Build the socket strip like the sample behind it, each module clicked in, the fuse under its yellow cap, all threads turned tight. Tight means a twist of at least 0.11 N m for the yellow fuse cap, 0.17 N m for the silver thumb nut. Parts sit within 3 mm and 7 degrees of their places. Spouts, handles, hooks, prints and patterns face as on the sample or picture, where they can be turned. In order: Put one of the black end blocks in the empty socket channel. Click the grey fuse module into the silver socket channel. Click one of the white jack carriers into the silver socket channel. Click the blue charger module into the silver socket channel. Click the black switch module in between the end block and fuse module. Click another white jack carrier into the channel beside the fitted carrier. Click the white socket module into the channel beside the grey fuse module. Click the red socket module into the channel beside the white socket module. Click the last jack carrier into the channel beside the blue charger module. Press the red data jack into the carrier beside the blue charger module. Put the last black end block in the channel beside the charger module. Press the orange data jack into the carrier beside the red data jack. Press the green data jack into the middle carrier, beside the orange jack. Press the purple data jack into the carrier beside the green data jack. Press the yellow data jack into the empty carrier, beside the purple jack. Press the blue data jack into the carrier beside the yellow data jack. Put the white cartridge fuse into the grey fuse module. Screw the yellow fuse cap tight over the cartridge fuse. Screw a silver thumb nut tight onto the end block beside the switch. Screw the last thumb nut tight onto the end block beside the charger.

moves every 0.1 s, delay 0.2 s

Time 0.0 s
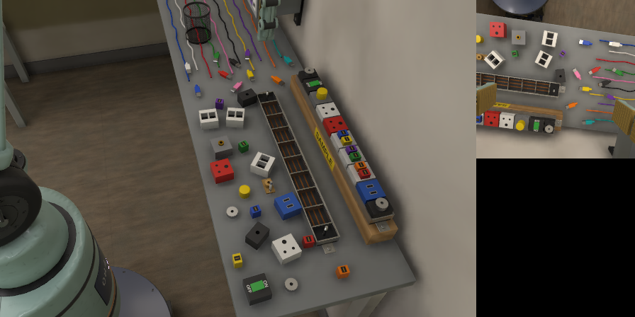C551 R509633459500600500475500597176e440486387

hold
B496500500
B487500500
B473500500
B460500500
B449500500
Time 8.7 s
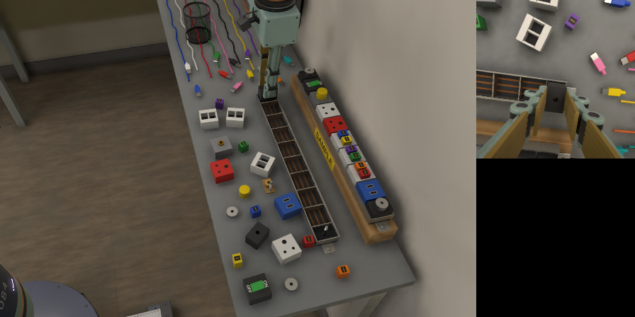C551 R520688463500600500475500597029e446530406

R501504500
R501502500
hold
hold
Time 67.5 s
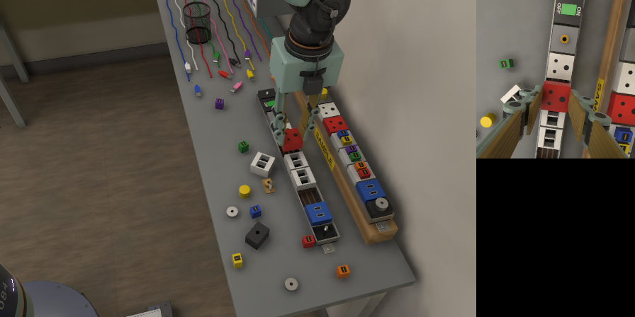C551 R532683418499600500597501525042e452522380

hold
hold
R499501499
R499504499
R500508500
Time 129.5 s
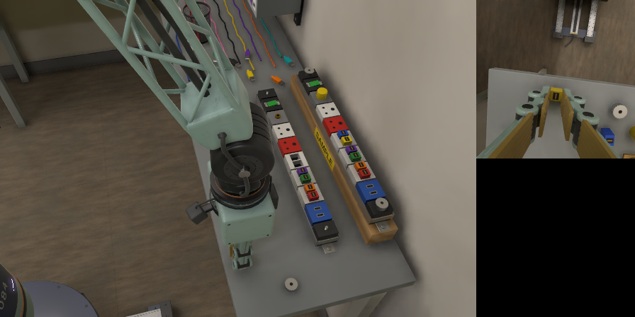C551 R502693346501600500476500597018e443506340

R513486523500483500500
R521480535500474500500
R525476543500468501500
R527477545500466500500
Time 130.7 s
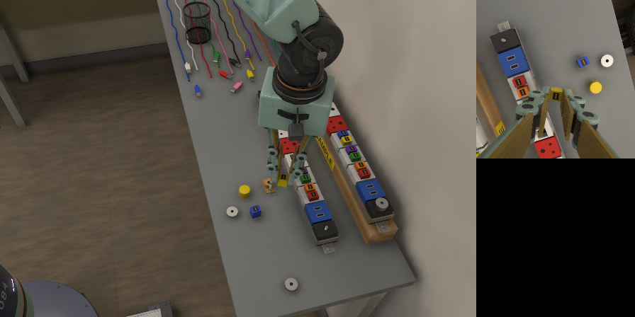C551 R527680390499600499401500516018e447512363

R517507528502478499500
R510511516502487499500
R504509506
hold
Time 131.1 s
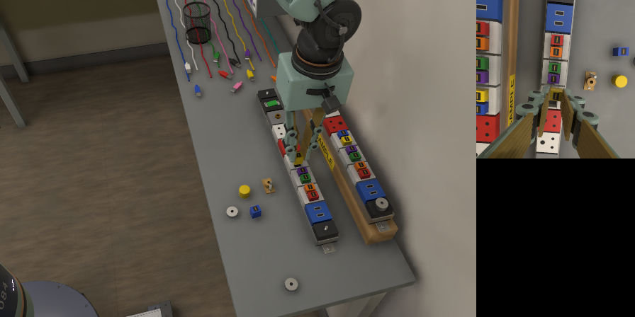C551 R535682404499600499403499477018e452519372

hold
hold
R500500500500500500500
R500501500
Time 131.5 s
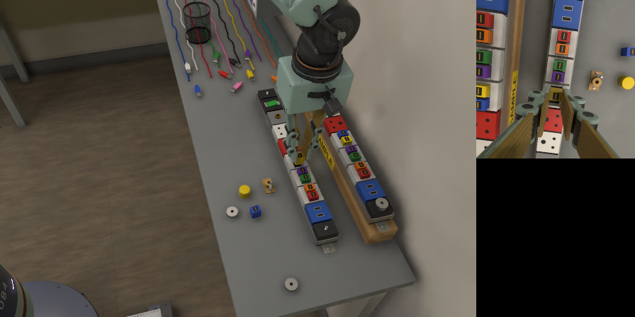C551 R536683405500600500403500475018e454520372

R500503500
R500506500
R500508500
R500508500
R500506500
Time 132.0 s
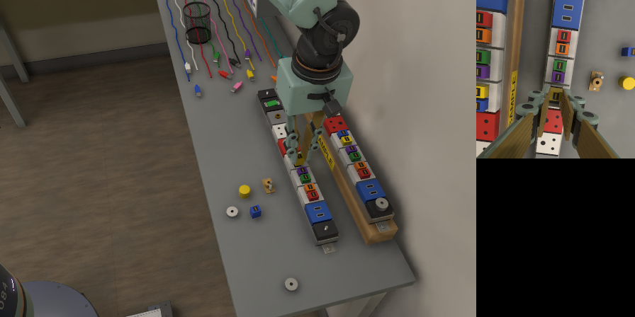C551 R536685405500600500403500475018e454521373

hold
hold
hold
R500504500500500500510
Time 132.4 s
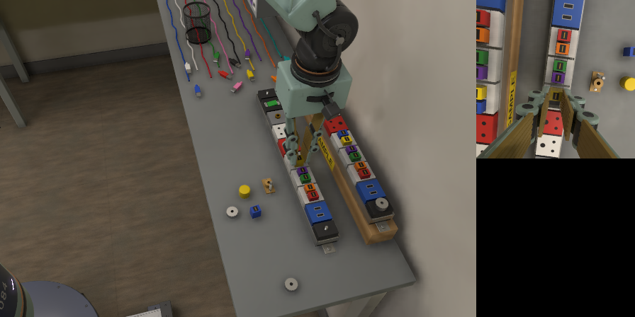C551 R536686405500600500403500475018e455521373

hold
hold
hold
R500495499
R500487499
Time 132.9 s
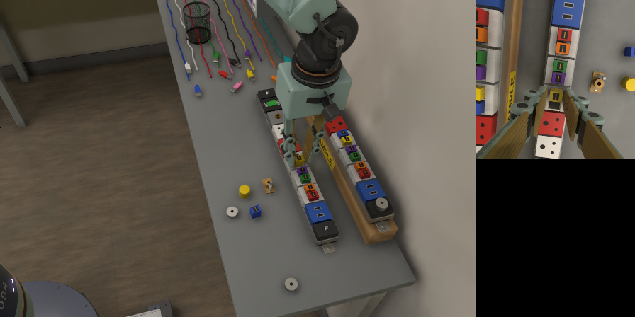C551 R536687405500600500403500475029e455522373

R500485499
R501490498
hold
hold
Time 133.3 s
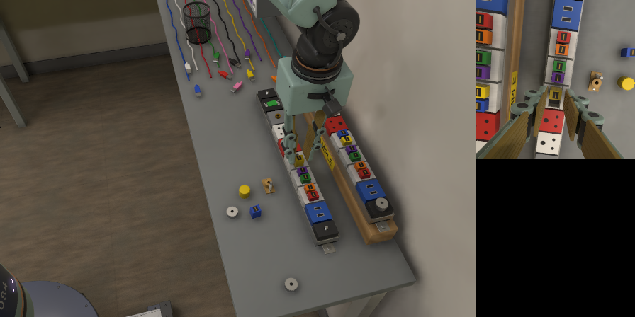C551 R536683404501600500403501475029e453520372

hold
R500501500500500500471
hold
hold
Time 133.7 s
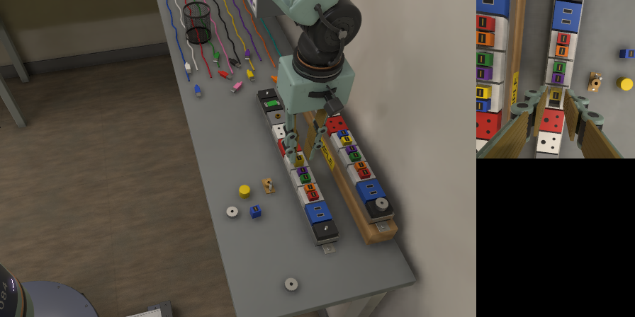C551 R536682404500600500403500475029e453520372

hold
hold
hold
hold
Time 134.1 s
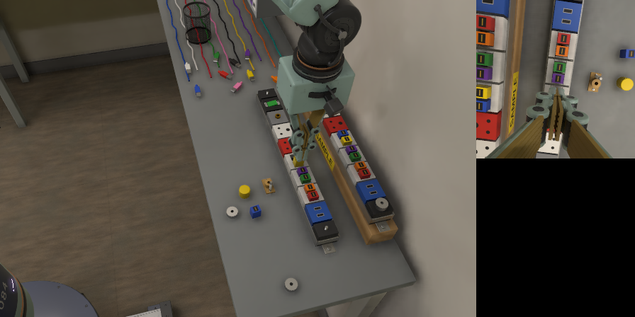C551 R536683404500600500403500475000e453520372

R500501500
R500503500
R500507500
R500511500
R500513500
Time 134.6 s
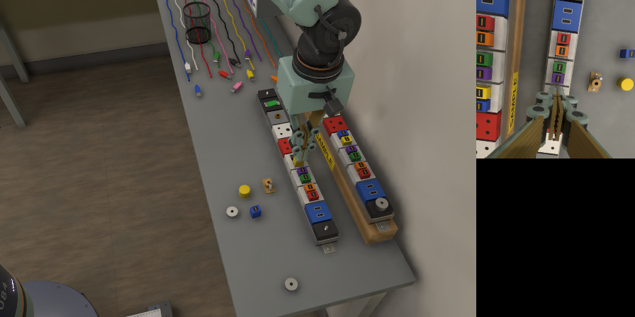C551 R536683404500600500403500475000e453520372

R500516500
R500521500
R500522500
R500523500
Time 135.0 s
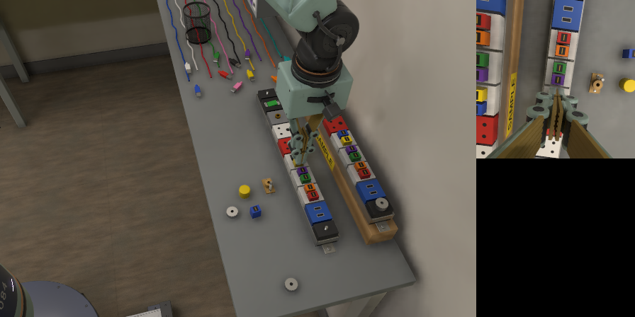C551 R536686404501600500403501475000e455521372

R500525500
R500526500
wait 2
R500519500
R500511500
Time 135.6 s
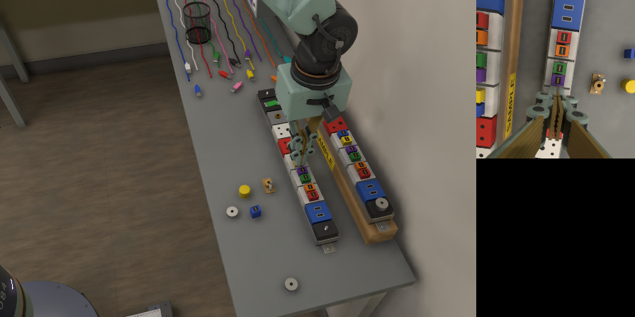C551 R536687404501600500403501475000e455522373

R498501498
R495493494500499500524
R484491483500498500500
R473493472500496500500
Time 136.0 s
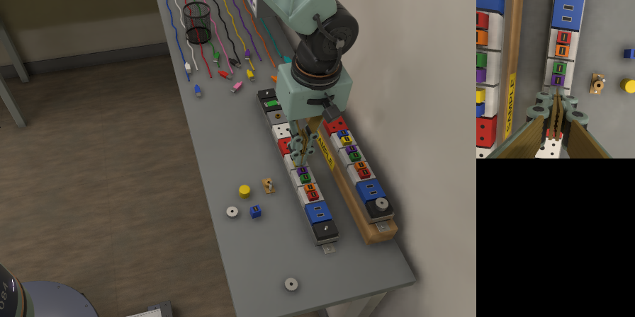C551 R535686404500600500403500475000e455521372

R464499462500495500500
R460501458500494500500
R459505458499494501500
R463508461499495501500
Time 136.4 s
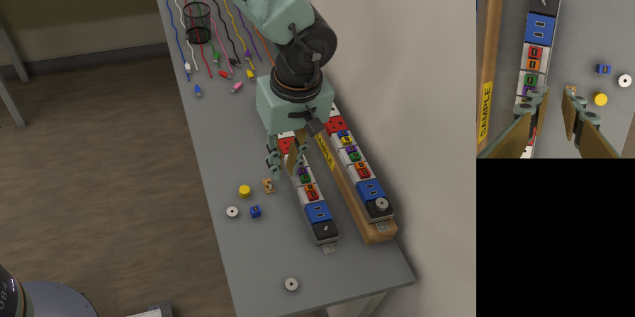C551 R526684394501600501405501470023e449514366

R474510472499497502500
R485508483499498502500
R494505494
R498502499
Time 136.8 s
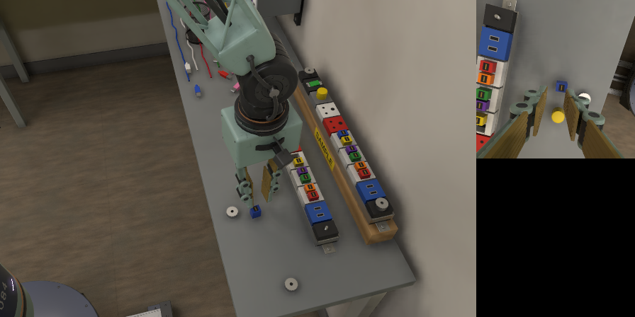C551 R511688377502600502407502464030e443508358

hold
hold
R500502500
R500505500
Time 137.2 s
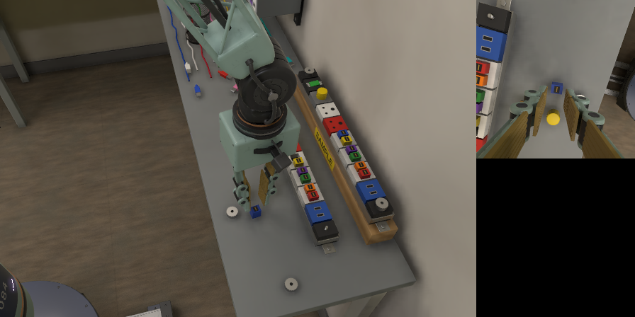C551 R510688377501600501407501463030e443508358

R500509500
R500511500
R500510500
R500507500
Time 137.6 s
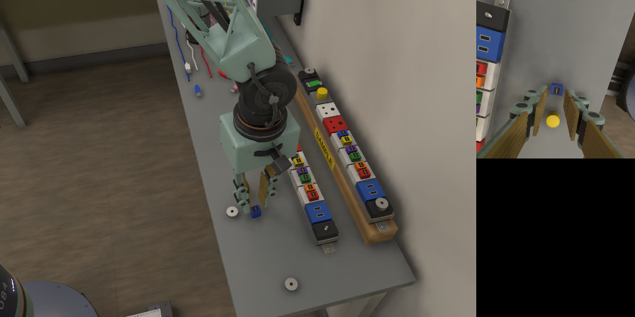C551 R510691377500600500407500463030e444509358

hold
hold
R500500500500500500480
R500500500
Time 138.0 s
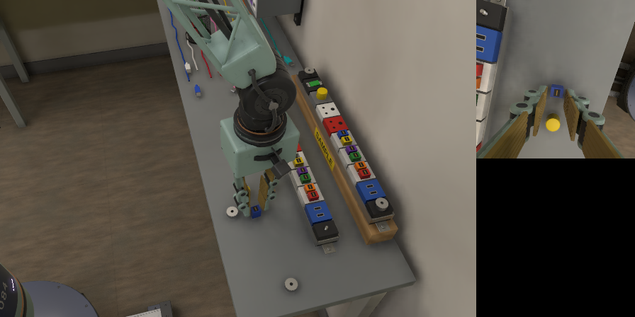C551 R510693377500600500407500463030e447511359

hold
hold
hold
hold
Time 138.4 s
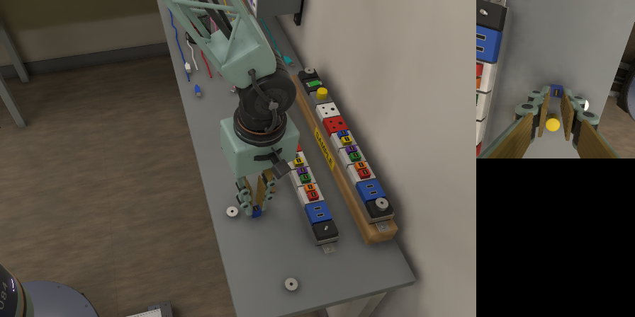C551 R510693377500600500407500463019e446511359

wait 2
R503493504
R508484511500501500500
R518472526499503500500
R528467539500504500500
R534476548500505500500
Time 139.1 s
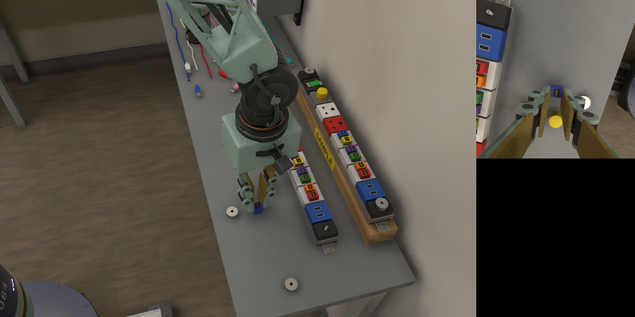C551 R511690378500600500407501463018e445510359

R536489551501505500500
R536499551501505499500
R533501546501505499500
R524502533
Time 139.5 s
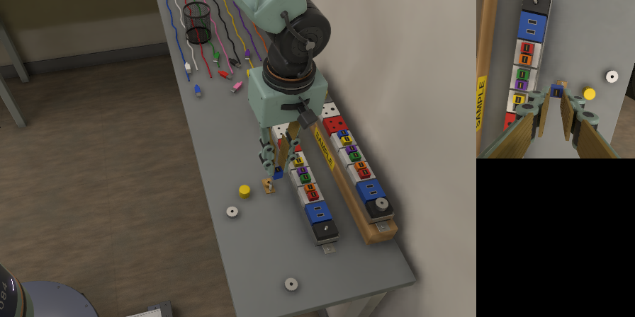C551 R524680396499600499405499470018e446512368

R514503519502502498500
R505502508
hold
hold
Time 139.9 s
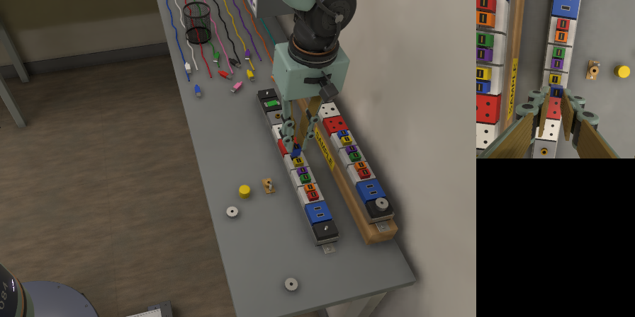C551 R534681410499600499403499474018e452520376

hold
R500503500
R500506500
R500511500
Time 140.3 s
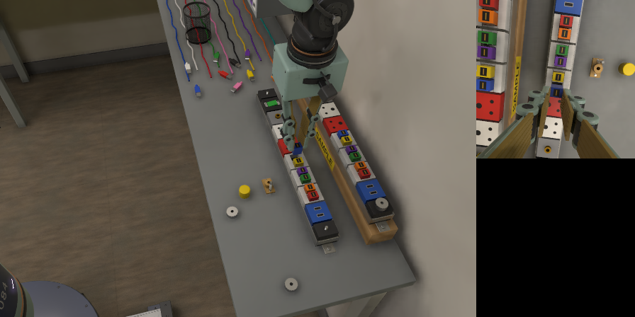C551 R534681411501600500403501475018e451519375

R500513500
R500512500
R500508500
R500505500
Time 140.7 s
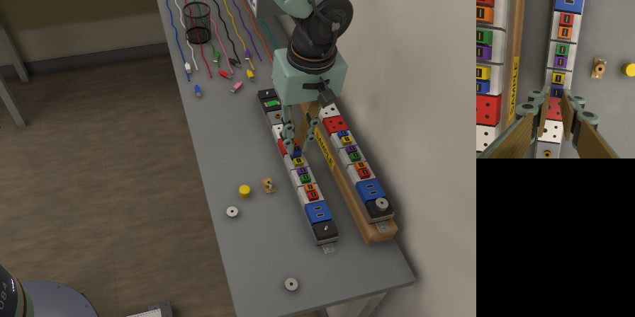C551 R534685411500600500403500475018e453521376

hold
hold
hold
R500503500
R500502500
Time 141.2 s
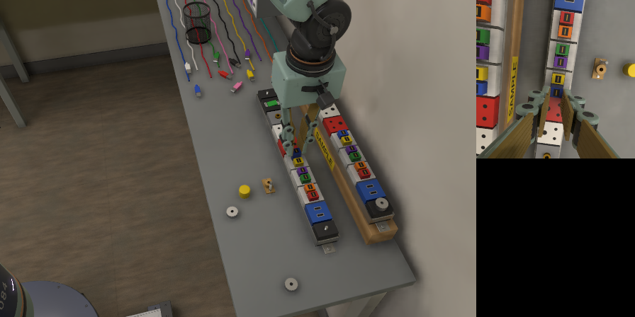C551 R534686411501600500403501475018e453522377

R500501500500500500510
hold
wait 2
R500499499
R500492498
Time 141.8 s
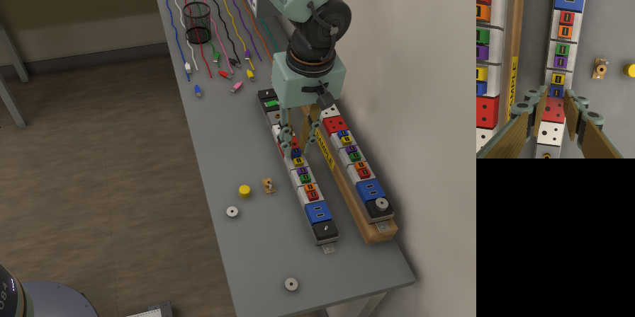C551 R534686411501600500403501475029e453522377

R501487497
R501488495
R502496494
R501500495
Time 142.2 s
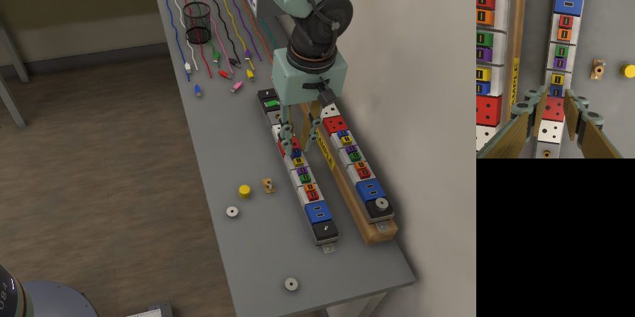C551 R534682410501600500403501475029e452520376

hold
hold
R500500500500500500471
hold
hold
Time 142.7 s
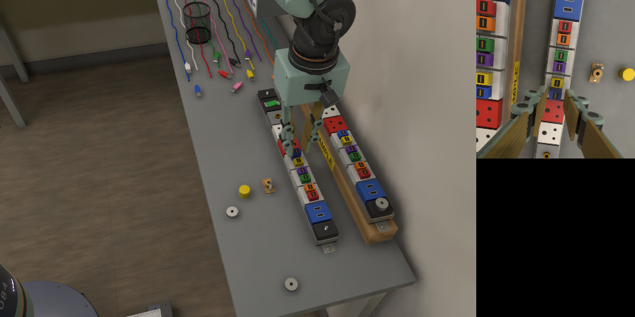C551 R535682409501600500403501475029e452520374

hold
hold
hold
hold
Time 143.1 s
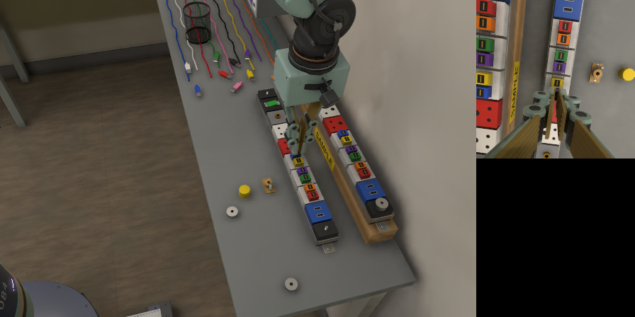C551 R535682409501600500403501475004e452520374

R500501500
R500503500
R500507500
R500511500
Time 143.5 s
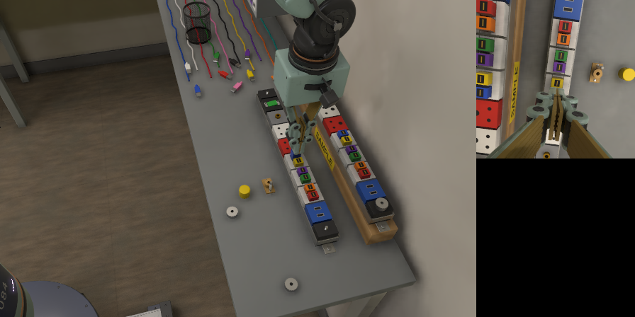C551 R535682409501600500403501475000e452520374

R500514500
R500516500
R501521500
R501523500
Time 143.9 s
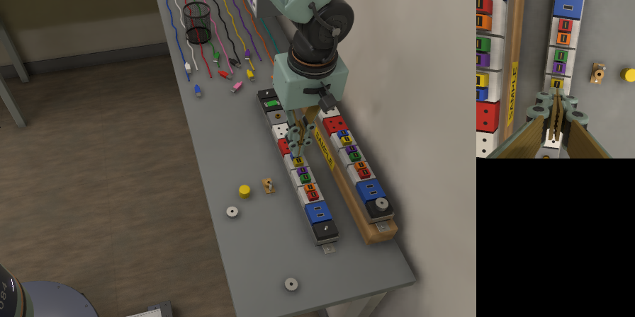C551 R535685409501600500403501475000e453521375

R501525500
R500525500
hold
R500526500
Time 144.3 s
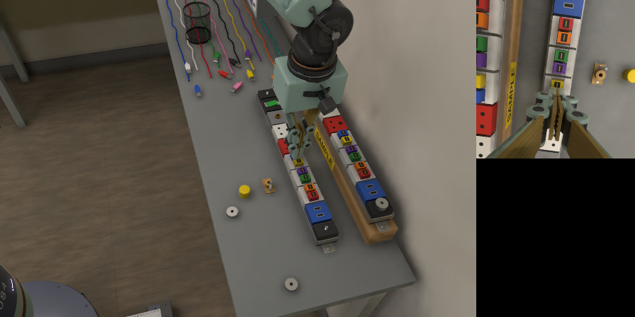C551 R535687409501600500403500475000e455522376

hold
hold
R501519500
R500512500
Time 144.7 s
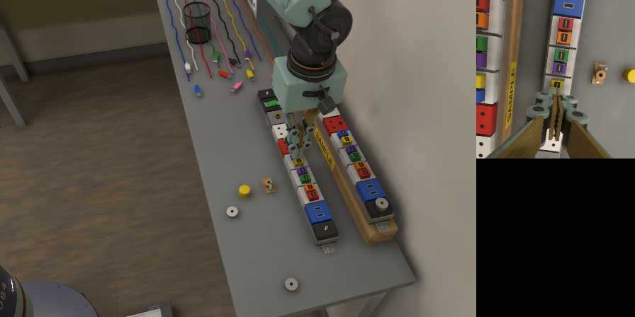C551 R535687409501600500403501475000e455522376

R499502499
R496494496500500500510
R486492486
R477494476
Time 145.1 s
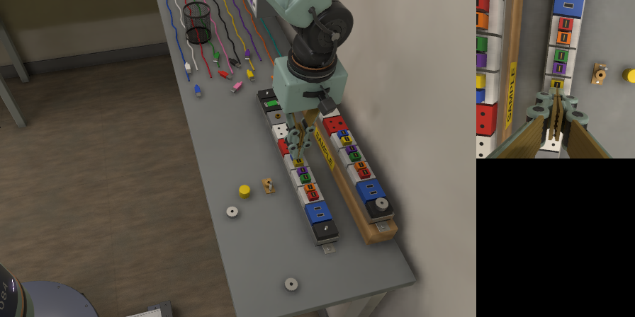C551 R534687409501600500403501475000e454522375

R469498469
R468501468
R476502476
R486503485
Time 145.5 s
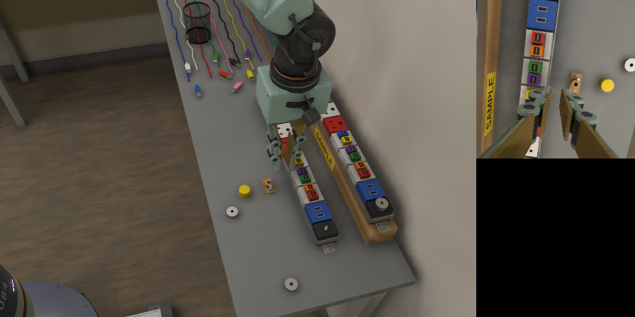C551 R525685398501600500403501475016e449515370

R494503495
R498501499
hold
hold
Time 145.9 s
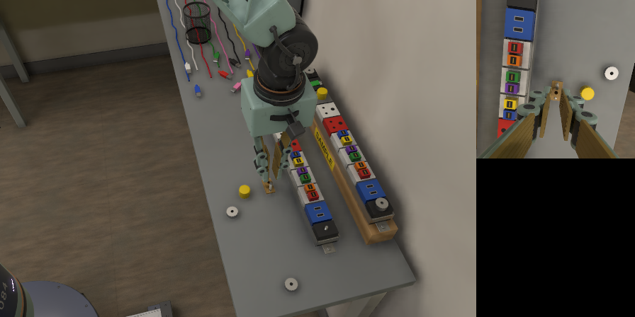C551 R519686393501600501403501475016e445512366

R500502500
R500504500
R500509500
R500511500
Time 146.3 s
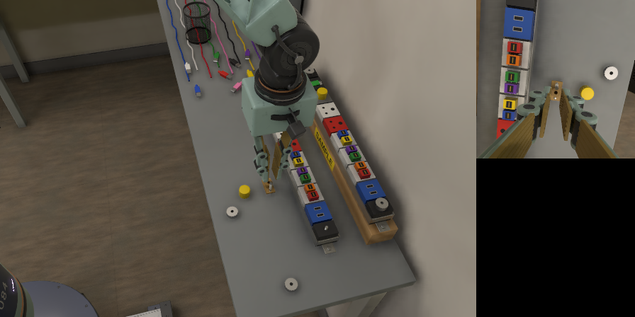C551 R519686393500600500403500475016e446512367

R500510500
R500506500
R500503500
hold
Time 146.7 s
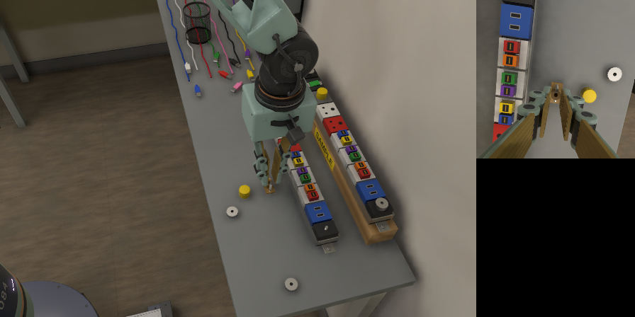C551 R519690393500600500403500475016e448514367

hold
R500500500500500500484
hold
hold
hold
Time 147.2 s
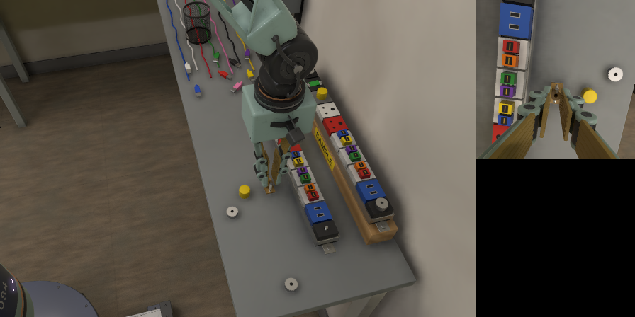C551 R519690393500600500403500475011e448514368

hold
hold
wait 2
R500494500
R500487501
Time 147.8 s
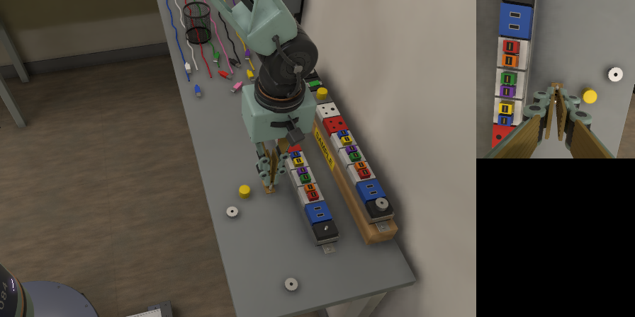C551 R519690393500600500403500475004e449514368

R501477508
R503474518
R505481534
R506493546
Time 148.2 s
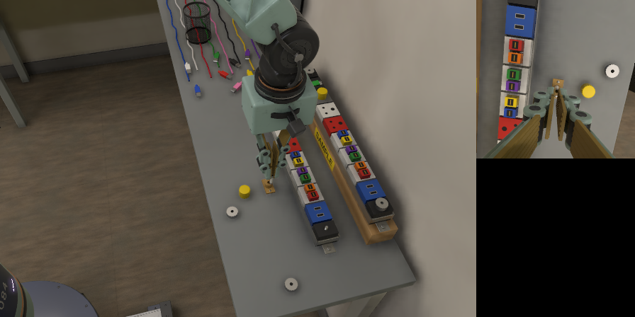C551 R519684395501600500403501475004e446512367

R507500555
R508501556
R508500556
R508501556
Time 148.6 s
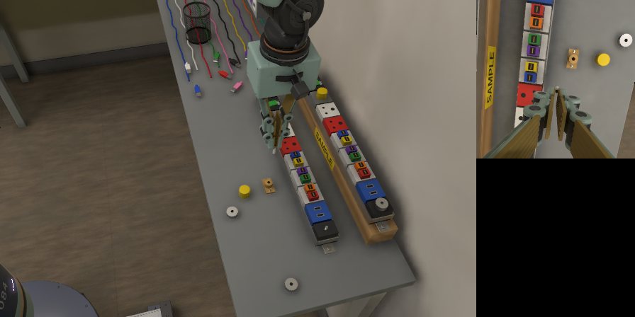C551 R522680414500600498403499475004e444514376

R507501554
R507501549
R505501535
R503502520
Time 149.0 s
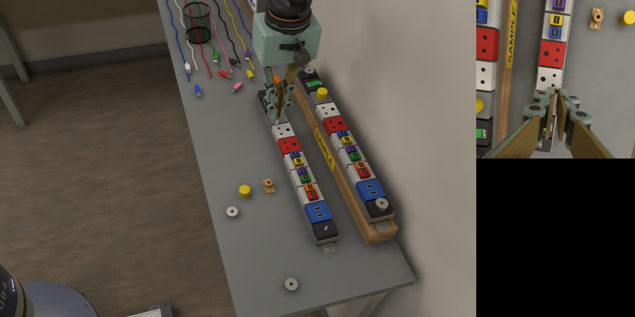C551 R524681436500600498403499475004e446521389

R501502508
R501500502
hold
hold
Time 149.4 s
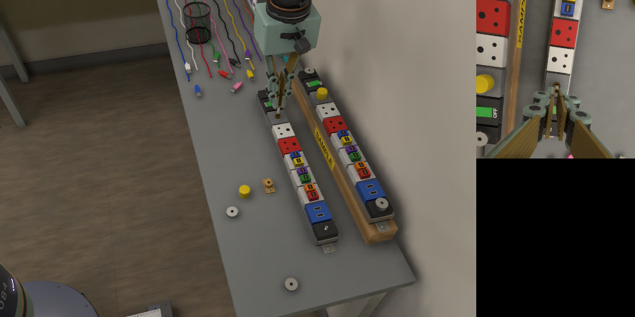C551 R525681444500600499403500475004e447524394

hold
hold
R500503500
R499506500
R499511501
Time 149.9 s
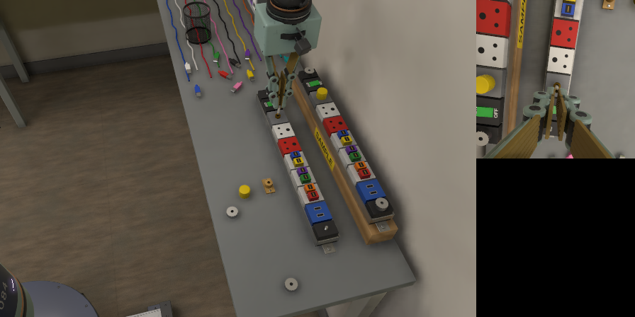C551 R526681444500600500403500475004e447524394

R500514501
R501514500
R500511500
R500506500
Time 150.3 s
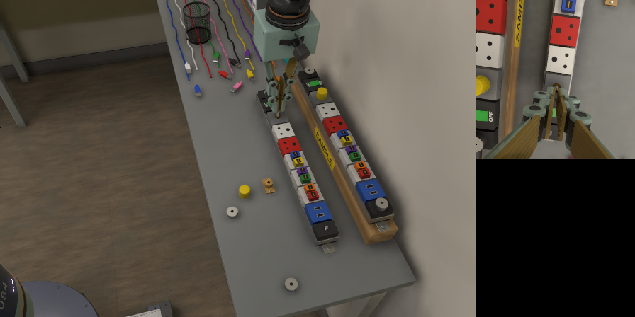C551 R526685444500600500403500475004e448525395

R500503500
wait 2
R500502500500500500510
R500502500500500500508
hold
